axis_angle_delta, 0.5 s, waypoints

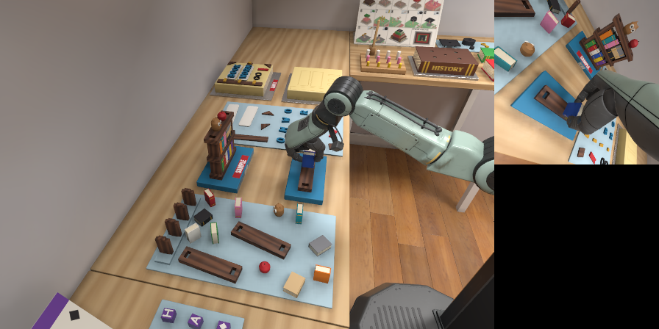R 488 -241 86, -30 -28 -91, 94 -23 -24, 16, tips 19 33 149, 20 82 150, 8 54 76, -14 51 67. Camera 582 487 690, 9 -75 -66, -100 -9 -3

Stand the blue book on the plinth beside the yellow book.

position: 0.0 -0.1 -0.3; rotation: -0.69 -0.65 0.30 0.6; gripper: 0.1; thumb: 0.1 1.3 -0.3; index: 0.2 -1.4 -0.3; middle: 0.0 0.0 0.0; ring: 0.0 -0.1 0.0
